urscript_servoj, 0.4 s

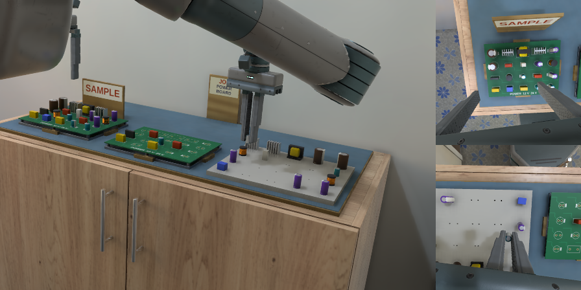R joints 51 50 -56 106 67 -98 59, 566 -329 94, 0 0 -100, 22 98 0, 13. L joints 66 44 -63 100 74 -102 50, 617 283 169, 0 0 -100, 0 -100 0, 128. Torso joints 776. Base. Camera -573 -622 446, 90 30 -31, 33 -94 8
servoj([0.8921, 0.8765, -0.9808, 1.8466, 1.1757, -1.7142, 1.0357]) # right
rq_move(229) # right
servoj([1.1465, 0.7683, -1.0999, 1.7391, 1.2947, -1.7770, 0.8701]) # left
rq_move(0) # left
set_torso([0.776])
set_base([0.000, 0.000, 0.0000])

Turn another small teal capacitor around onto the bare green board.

servoj([0.9703, 0.7657, -1.1285, 1.9462, 1.1806, -1.7197, 0.3518]) # right
rq_move(235) # right
servoj([1.1455, 0.7686, -1.1000, 1.7389, 1.2943, -1.7758, 0.8695]) # left
set_base([0.000, 0.000, 0.0004])
